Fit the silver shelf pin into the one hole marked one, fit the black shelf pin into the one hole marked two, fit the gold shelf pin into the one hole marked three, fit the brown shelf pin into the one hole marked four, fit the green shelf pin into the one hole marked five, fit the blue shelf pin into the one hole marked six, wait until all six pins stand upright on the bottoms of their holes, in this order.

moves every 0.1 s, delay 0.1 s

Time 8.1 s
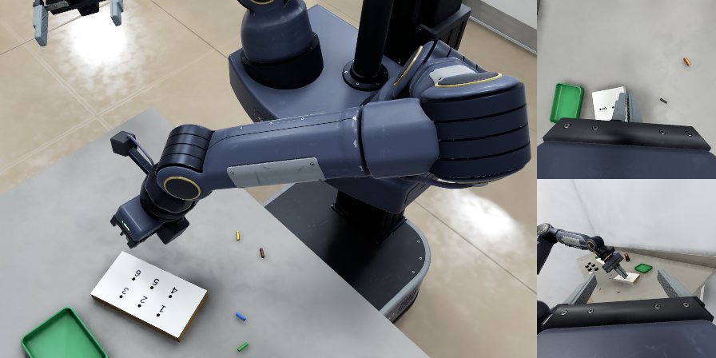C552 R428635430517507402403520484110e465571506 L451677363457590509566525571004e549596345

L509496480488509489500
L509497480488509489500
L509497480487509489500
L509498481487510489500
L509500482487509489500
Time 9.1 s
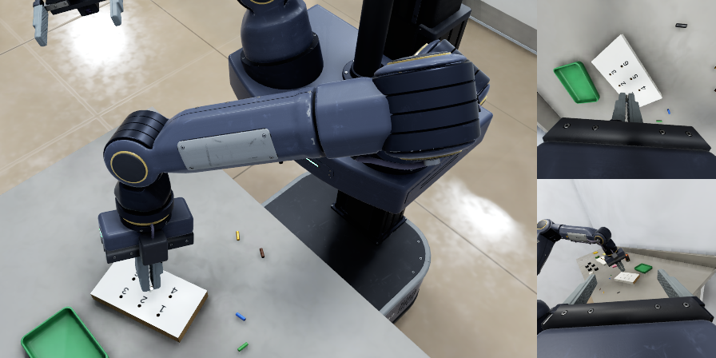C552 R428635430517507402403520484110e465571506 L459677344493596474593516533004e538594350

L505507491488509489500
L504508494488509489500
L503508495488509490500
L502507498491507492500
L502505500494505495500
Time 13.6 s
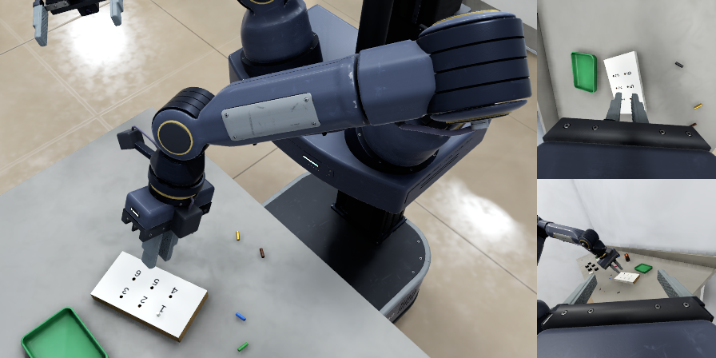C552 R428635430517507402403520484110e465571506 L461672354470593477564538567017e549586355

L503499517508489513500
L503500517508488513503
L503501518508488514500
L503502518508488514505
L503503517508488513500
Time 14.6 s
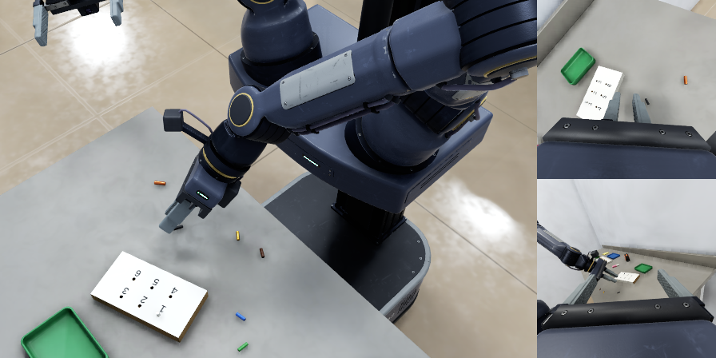C552 R428635431517507402403520484110e465571506 L463675371438576481511532594022e555579362

L502509511508488515500
L502510510508488514500
L502510509508487514500
L502511507508487514500
L502513506508488514500
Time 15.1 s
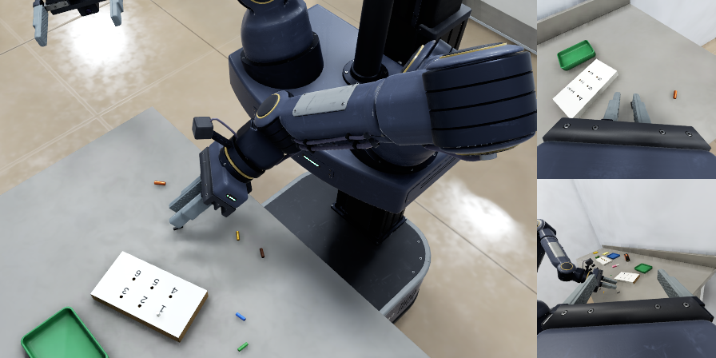C552 R428635430517507402403520484110e465571506 L464680376426563476483518597022e549593348

L502513504508489513500
L502511502506491510500
L502507501504494507500
hold
L501501500500498501500
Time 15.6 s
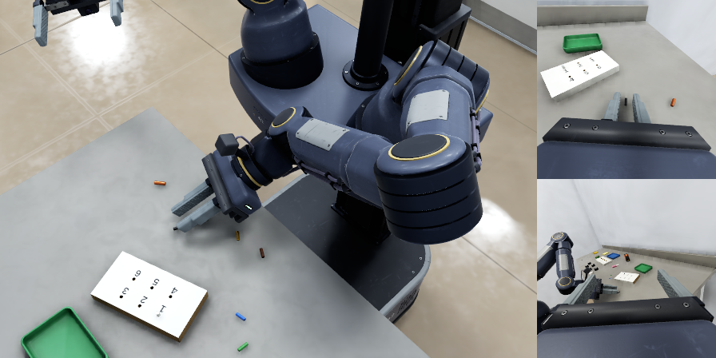C552 R428635430517507402403520484110e465571506 L464686378419551470465500594022e540612338

hold
L501500500500500500500
hold
hold
hold
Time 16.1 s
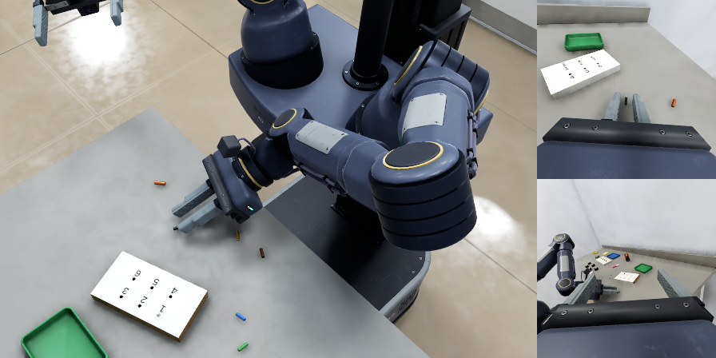C552 R428635430517507402403520484110e465571506 L464687378419550469464500593022e540614338

L500501500500500500497
L500502500
L500504500
L500505500
L500505500500500500497
L501503501
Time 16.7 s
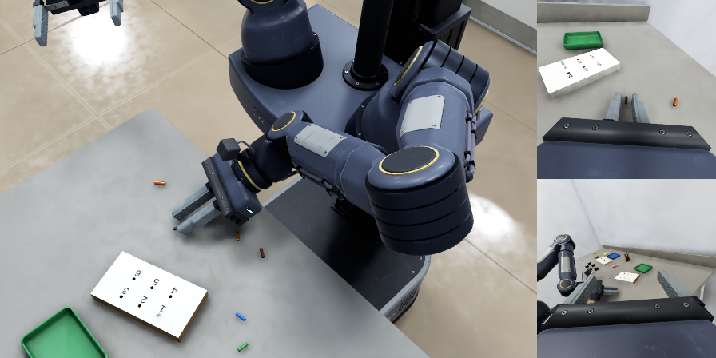C552 R428635430517507402403520484110e465571506 L464688378419550469464500593019e539615338

L501501501
hold
hold
L501500500500500500497
hold
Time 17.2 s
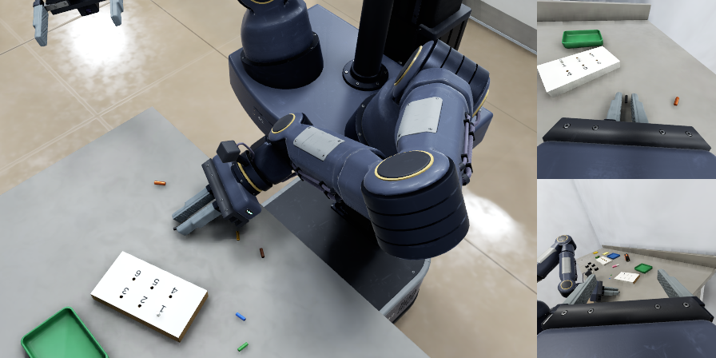C552 R428635430517507402403520484110e465571506 L464689378419550468464500593013e538616337

L501500501500500500497
hold
L501500501500500500497
hold
L500500500500500500497
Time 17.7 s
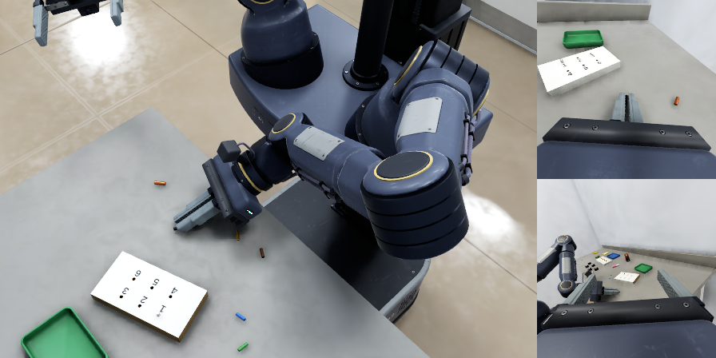C552 R428635430517507402403520484110e465571506 L464689378419550468463500593005e538617337

hold
hold
L501500501500500500507
hold
hold
L501500500
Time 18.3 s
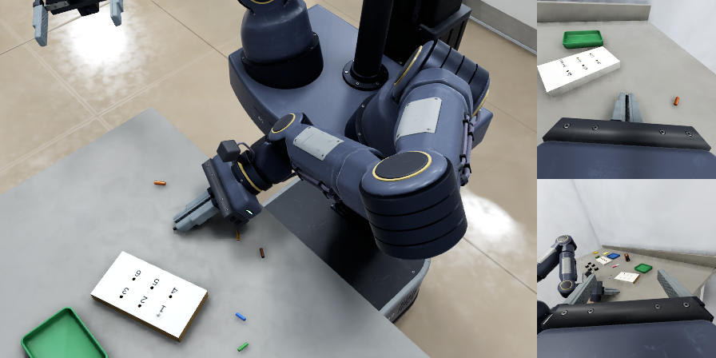C552 R428635430517507402403520484110e465571506 L464689378419550468463500593004e538617337

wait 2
L501499500498503499490
L501497500496505497500
L501494499493509494500
L500492498490512492500
L500491496489514492500
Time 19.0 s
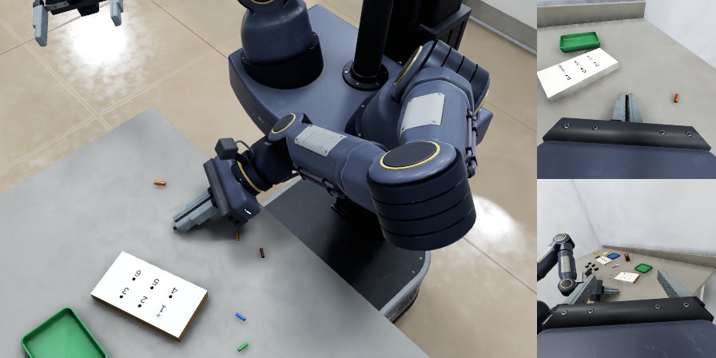C552 R428635430517507402403520484110e465571506 L464688378419552471470507595004e540612339

L499491496489514492500
L499492494489514491500
L499492493488514491500
L500492492488514491500
L499493492489514491500
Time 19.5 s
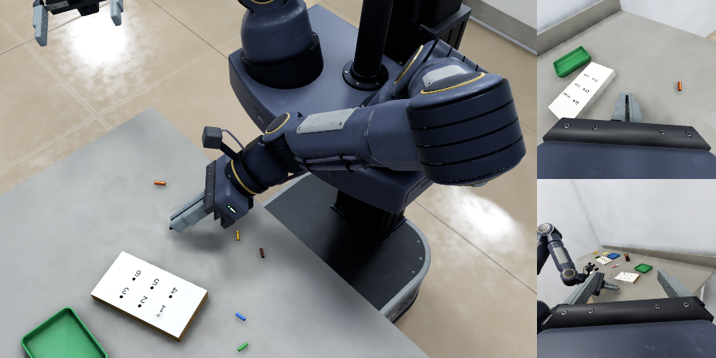C552 R428635430517507402403520484110e465571506 L463684375422559480498530595004e548596346

L498493491489514491500
L498493490489514492500
L499493490488514492500
L499494489488514491500
L498495489488514491500
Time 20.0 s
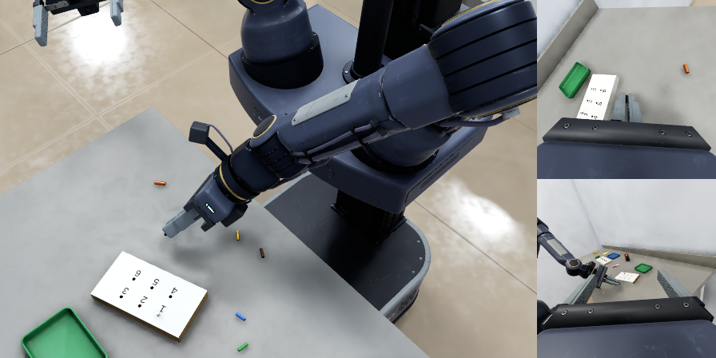C552 R428635430517507402403520484110e465571506 L462681370427567486527547584004e552583357

L498495488489514491500
L498495488489514491500
L497494487488514491500
L497496487488514492500
L498496487488514492500
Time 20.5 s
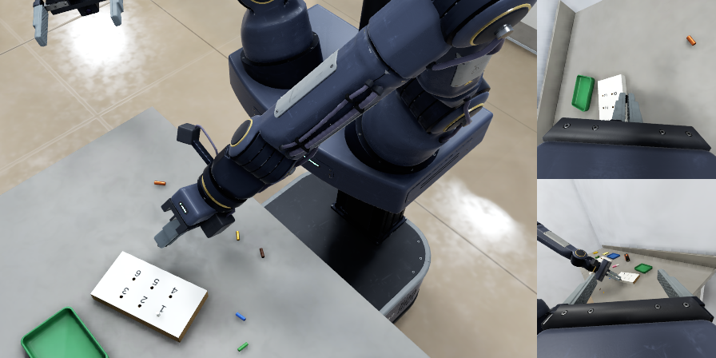C552 R428635430517507402403520484110e465571506 L460679364436576488555556562004e548573372

L499497486488513491500
L498496486488513491500
L498498487488513491500
L498499487488514491500
L498499487488514491500
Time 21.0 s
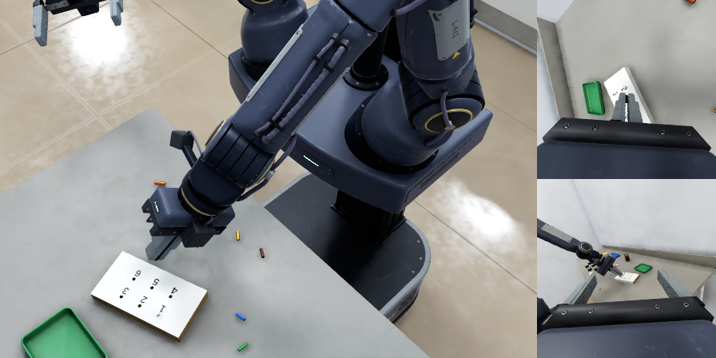C552 R428635431517507402403520484110e465571506 L459677357445582486576556534004e537570388

L499499488489513492500
L499500489489514492500
L498500489488514492500
L498501489488514491500
L498501490488514491500
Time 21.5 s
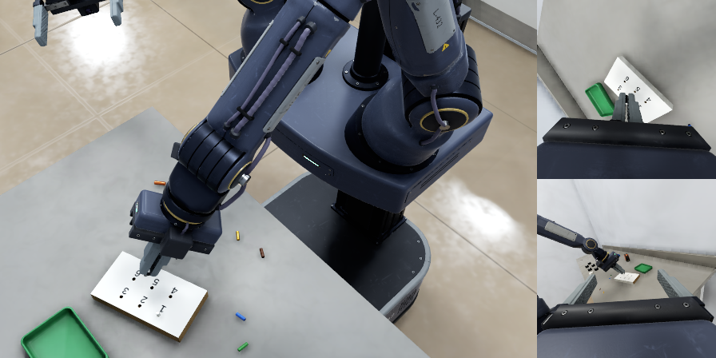C552 R428635431517507402403520484110e465571506 L457677351454587481588547501004e530571394

L499502490488514491500
L499503492488514491500
L499503493488514492500
L499503493488514492500
L500504494489513492500
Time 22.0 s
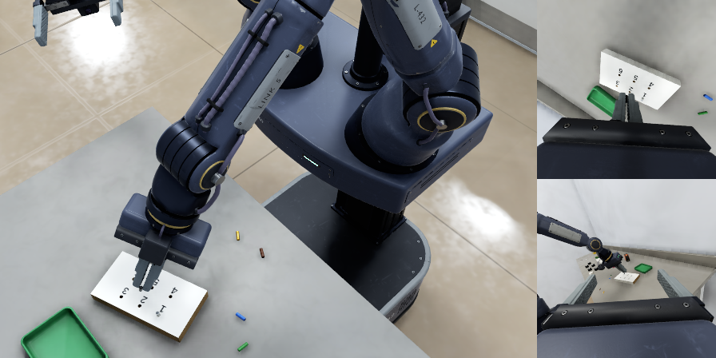C552 R428635431517507402403520484110e465571506 L456678346463589473591529469004e523574398

L500505496489514491500
L500506497488514491500
L500505498489513492500
L501505499491510494500
L502503499494507496500
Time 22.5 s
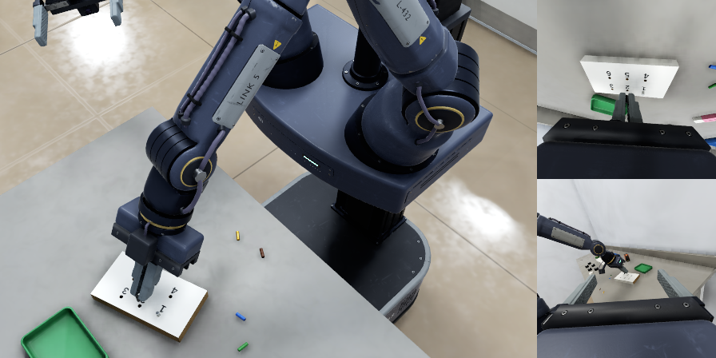C552 R428635431517507402403520484110e465571506 L455681344468588463583506444004e517577403

hold
L501500500499501499500
hold
hold
hold
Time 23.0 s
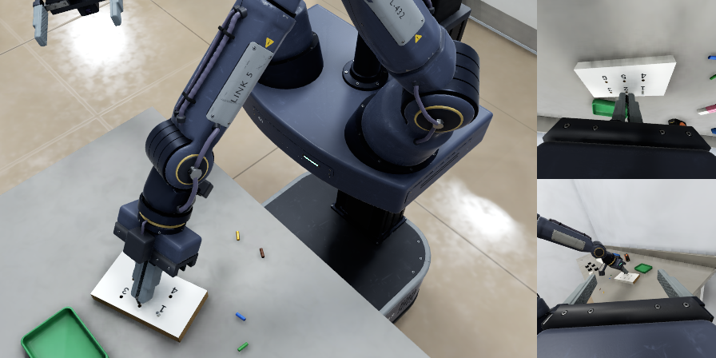C552 R428635431517507402403520484110e465571506 L455682344470587460579500439004e515578405

L501502500
L501504500
L501505500
L501504500
L501504500
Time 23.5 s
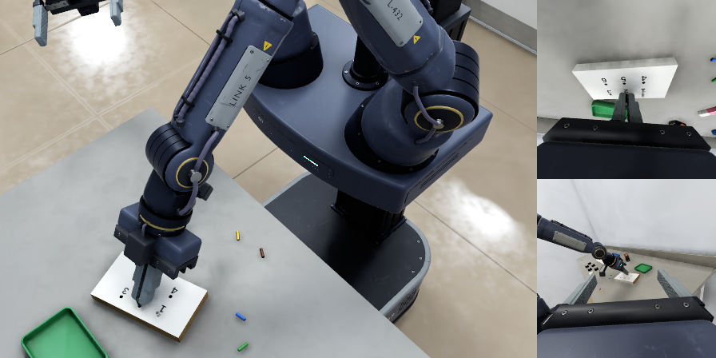C552 R428635431517507402403520484110e465571506 L455684344470587460579500439004e515579405

L501503500
hold
L501500500
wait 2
L501499500500500500514
L501499500500500500506
hold
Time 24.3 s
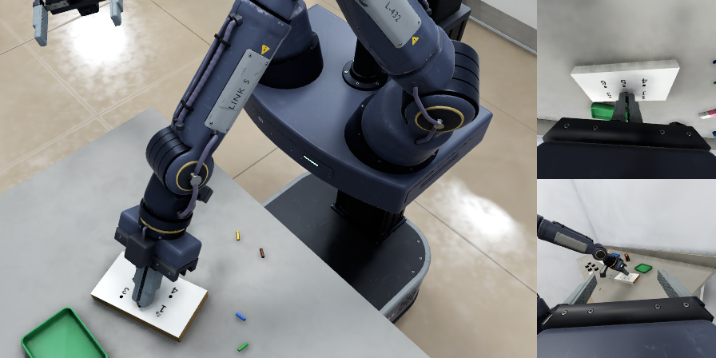C552 R428635431517507402403520484110e465571506 L455685343470587460579499439004e514580405

hold
hold
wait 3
L502497500500503498500
L503494500499505495505
L503490500497509492500
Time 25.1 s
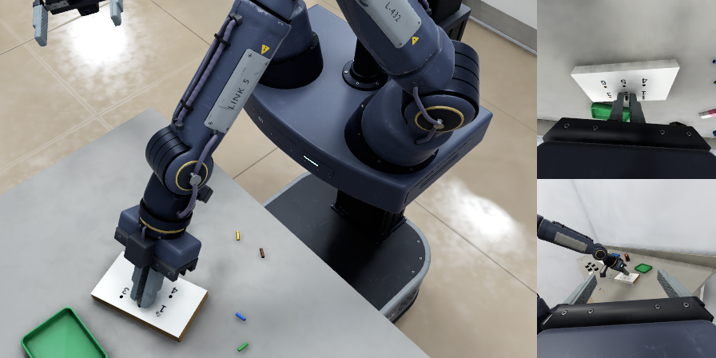C552 R428635431517507402403520484110e465571506 L455685344470587461578499438010e514579404

L504488502496512489500
L506487503496513486500
L507487504496513485500
L508488504496514486500
L509489506496514486500
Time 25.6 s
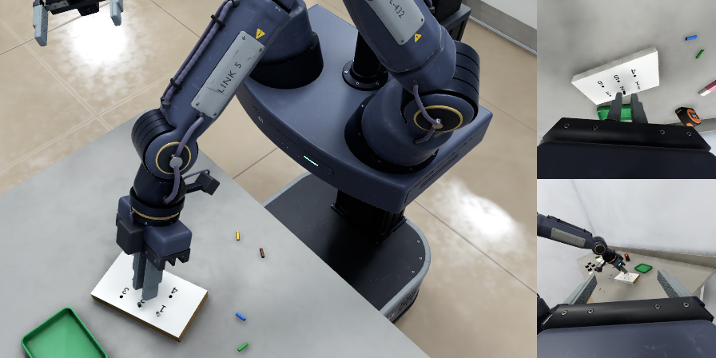C552 R428635431517507402403520484110e465571506 L457679345481590460562480424015e516578406

L511490507497513486500
L512491508496513485500
L512492509496514485500
L512493510496514486500
L513494510496514486500
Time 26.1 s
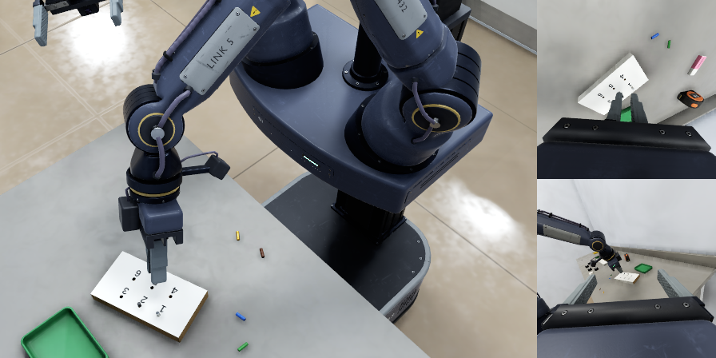C552 R428635431517507402403520484110e465571506 L462674348494590457534461414015e518576410

L514495510496513486503
L515496511496513486500
L515497512496514486500
L515497512496514486500
L515498512496513485504
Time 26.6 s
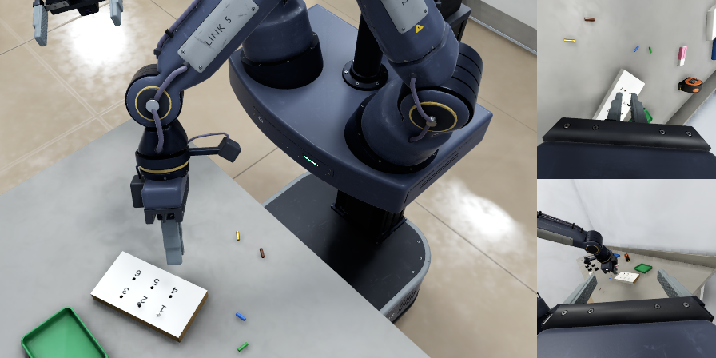C552 R428635431517507402403520484110e465571506 L468672354505587450500450413015e520575415

L515499513496513485500
L515500512496513486500
L515501512496514486500
L514502512496514486500
L514503513497514486500
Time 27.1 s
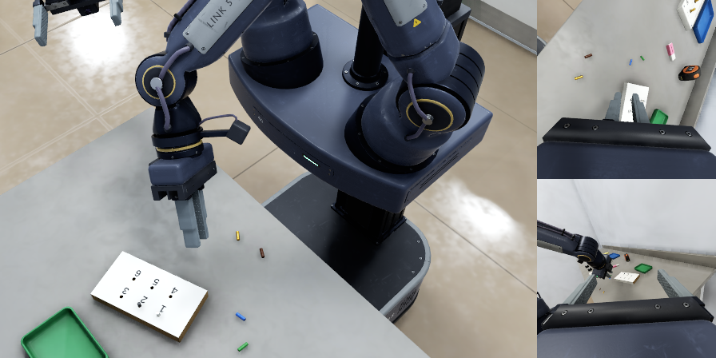C552 R428635431517507402403520484110e465571506 L475672360513580442466448421019e521574421

L513503512497513486503
L514504511496513486500
L513505512496514486500
L512506512496514485500
L511507510496513486500
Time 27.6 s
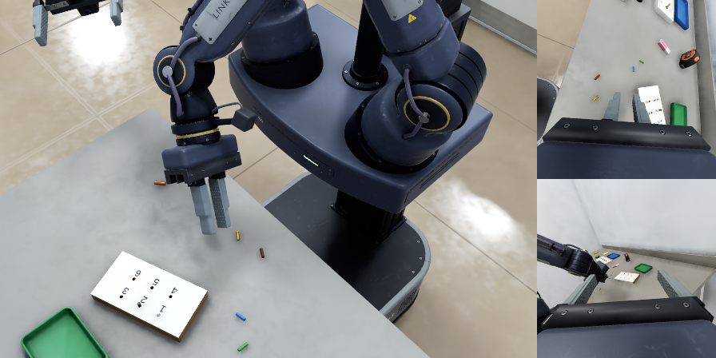C552 R428635431517507402403520484110e465571506 L482674367517572433436456437022e522575427

L510508509496513486500
L510508509496514486500
L509508508496513486500
L508510507496513486500
L507511506496514486500
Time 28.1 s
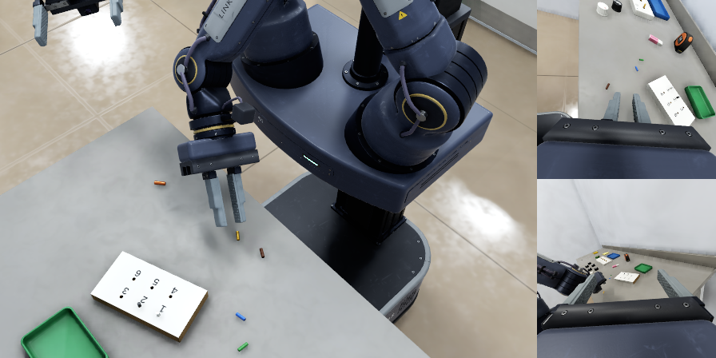C552 R428635431517507402403520484110e465571506 L486678372517562423413472458022e519579434

L505511505497514486500
L504511504497513486500
L503512503496512487500
L501510502497510490500
L501507501498507493500
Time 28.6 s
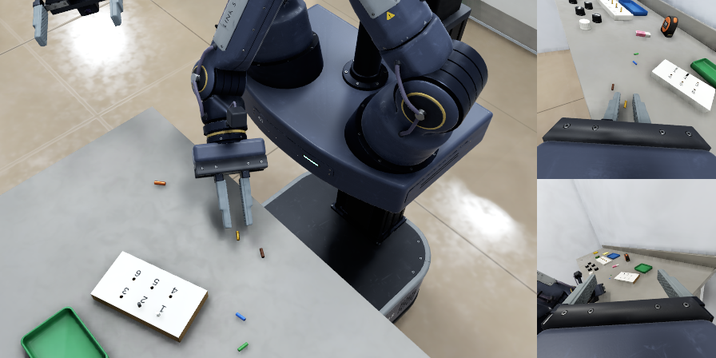C552 R428635431517507402403520484110e465571506 L488685374512552416402494482022e514585441

L501503500499504497500
hold
hold
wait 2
L501501500500500500497
L500502500
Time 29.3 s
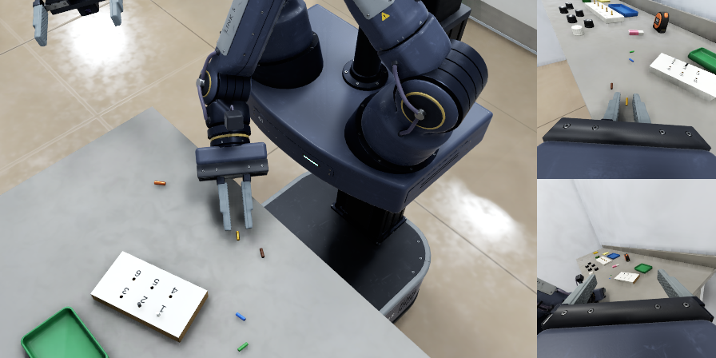C552 R428635431517507402403520484110e465571506 L488687374510550414401500489022e513588443

L500504500
L500505500
L501505500500501500497
L501503499
hold
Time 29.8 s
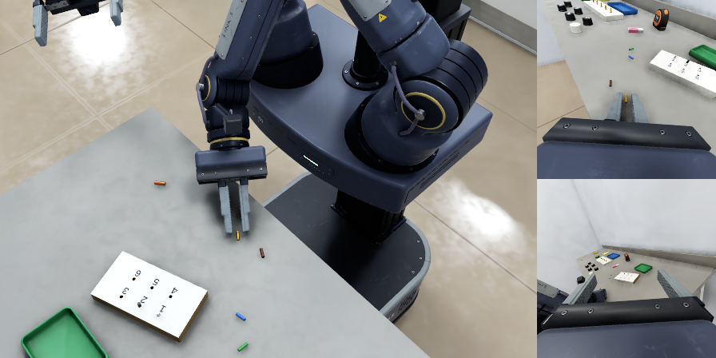C552 R428635431517507402403520484110e465571506 L488689374509550414401500490015e511590444

hold
L501500500501500501497
hold
L502500500500500500497
hold
